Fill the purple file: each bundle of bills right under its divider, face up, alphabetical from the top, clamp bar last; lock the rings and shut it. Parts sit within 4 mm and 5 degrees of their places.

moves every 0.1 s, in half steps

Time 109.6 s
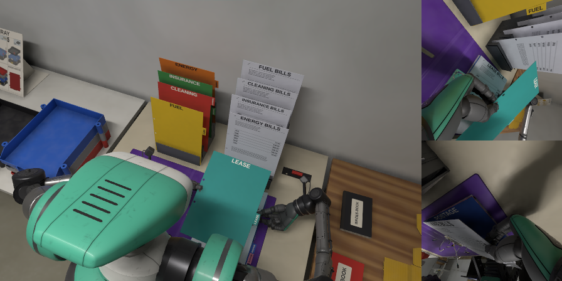C551 R549769380400504498504599485000t515540624i525550625m507552625r490542556l480537555e575730301 L497740389594491468474420446000t516458623i519446625m505450623r490460561l480463556e361731385

L506498497502498500500e508510499
L500500500
hold
R500500498500500500500t503525489i496489495m499488494
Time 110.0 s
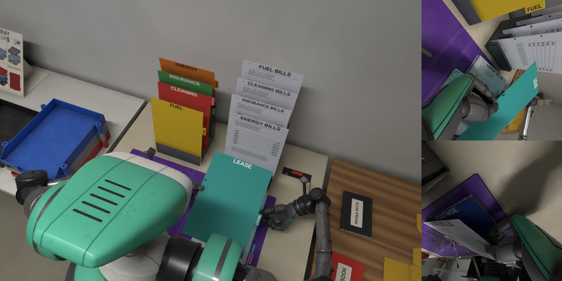C551 R549768380400504498504599485000t515540624i525550625m507552625r490542556l480537555e576730301 L498740389595491469474421445000t516458623i519446625m505450623r490460561l480463556e362732385

R500498498501502494500t501510497i498496499m499495498
R500498500502502488500t500499500i500501500m499500500
R498498500503504479500m498502500
R498502498504506471500t500499500i501502500m500502500
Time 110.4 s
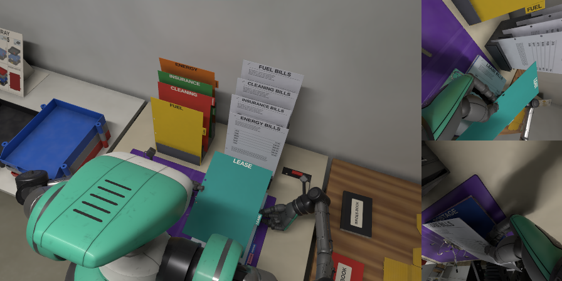C551 R549769380401512500512598486000t515537625i525551625m507552625r490542556l480537555e576728299 L498740389595491468474421445000t516458623i519446625m505450623r490460561l480463556e362732385

R499506496504508461500t500499500i500503500m500503500
R499508494505508455500t500496500i501507500m500506500r500500501l500500501
R497504494507510450500t500490500i500513500m500512500r500499502
R497500494508510448500r500498506
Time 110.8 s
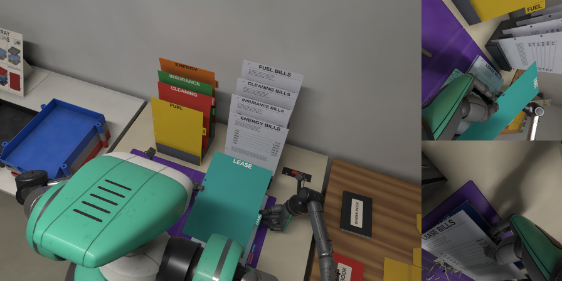C551 R549771379409541507540591488011t515534625i526559625m507560625r490542557l479537556e579721293 L498740389595491468474421445000t516458623i519446625m505450623r490460561l480463556e362732385

R499500494507508452500i498507500m499507500r500499504l500501501
R501504492504508461500
R505506493502506475500r500500502l500501501
R511504494
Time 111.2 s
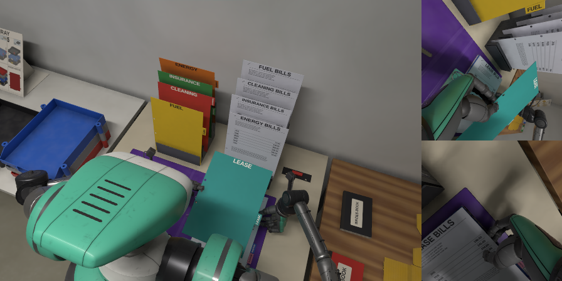C551 R550773378424563513562577489024t515528625i524566625m506567625r490541562l479538557e581715289 L498740389595491468474421445000t516458623i519446625m505450623r490460561l480463556e362732385

R515504494r500500502l500500501
R519504493r500500502l500500501
R523496490r500500502
R526484488502498502500r500500502l500501501
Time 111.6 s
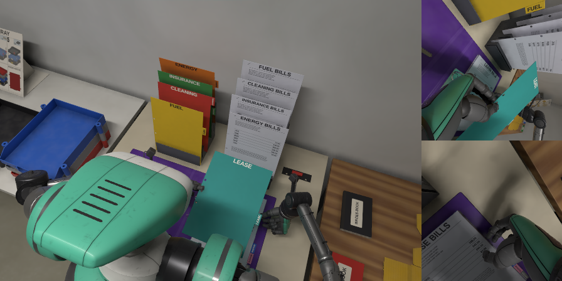C551 R554773377424564514563577489024t515527625i524566625m506567625r490541564l479538558e581712287 L498740389595491468474421445000t516458623i519446625m505450623r490460561l480463556e362732385

R526468488505496505500
R521458491510492511500
R517442491517488518500l501501501
R511430492522484523500
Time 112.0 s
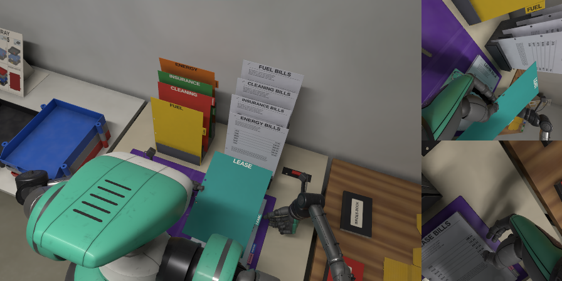C551 R558765374419557514558582497024t515527625i524566625m506567625r490541565l479539559e582701283 L498740389595491468474421445000t516458623i519446625m505450623r490460561l480463556e362732385

R511412494527478530500
R512400496531476534500
R514402496533478531500
R508416497528482528500
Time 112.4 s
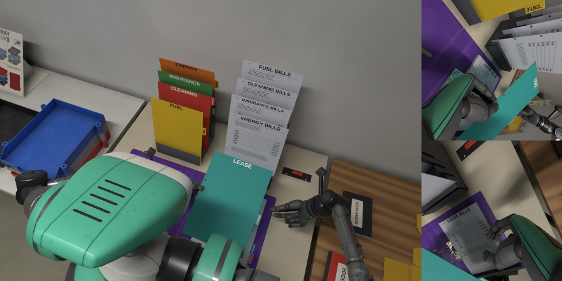C551 R560746373408537511538590522024t515527625i524566625m506567625r490541566l479539560e580686280 L498740389595491468474421445000t516458623i519446625m505450623r490460561l480463556e362732385

R488438504520486523500
R466458513513488516500
R447476522
R437488526
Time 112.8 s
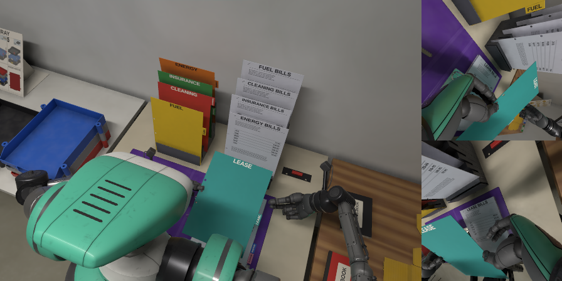C551 R555736375403525506526590534024t515527625i524566625m506567625r490541566l479539560e581687280 L498740389595491468474421445000t516458623i519446625m505450623r490460561l480463556e362732385

R443494523
R458498518
R477498510
hold
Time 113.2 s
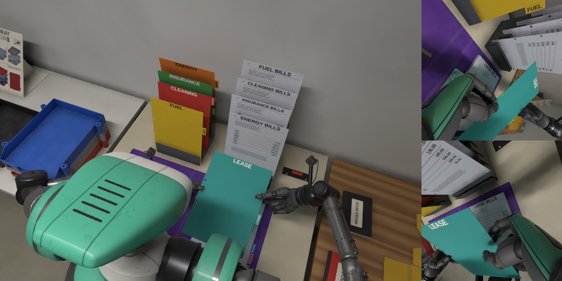C551 R546735379403525506526591534024t515527625i524566625m506567625r490541566l479539560e582693281 L498740389595491468474421445000t516458623i519446625m505450623r490460561l480463556e362732385

R498498500
R500500500
Rt500503500i500499500m500498500
Rt500506500i500496500m500496500
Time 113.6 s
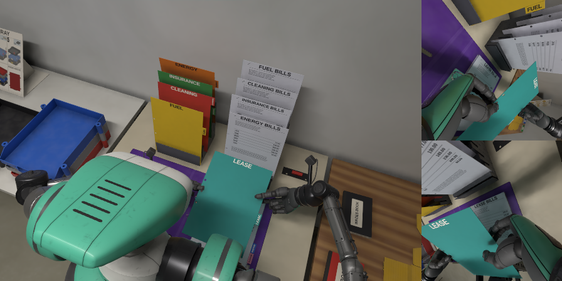C551 R545735379403525506526591534022t515529625i524566625m506566625r490541566l479539560e582693281 L498740389595491468474421445000t516458623i519446625m505450623r490460561l480463556e362732385

Rm500496500
Rt500505500i500496500m500496500
Rt500505500i500496500m500496500
Rt500505500i500496500m500496500
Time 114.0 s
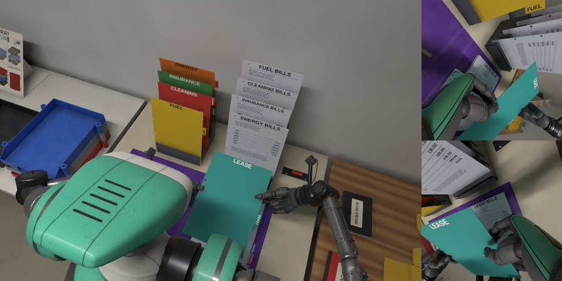C551 R545735379403525506526591534010t515535625i524560625m506560625r490541566l479539560e582693281 L498740389595491468474421445000t516458623i519446625m505450623r490460561l480463556e362732385

Rt500505500i500496500m500495500
Rt500505500i500496500m500495500
Rt500505500i500496500m500495500
Rt500504500i500495500m500495500
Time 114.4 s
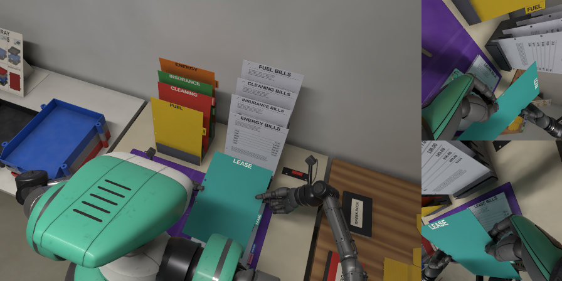C551 R545735379403525506526591534000t515541625i524556625m506555625r490541566l479539560e582693281 L498740389595491468474421445000t516458623i519446625m505450623r490460561l480463556e362732385

Ri500495500m500498500
Rt500502499i500498500
Rt501514495i499496498m500495497r500500499l500500499
Rt503525488i497491495m499489494r500500497l500500497
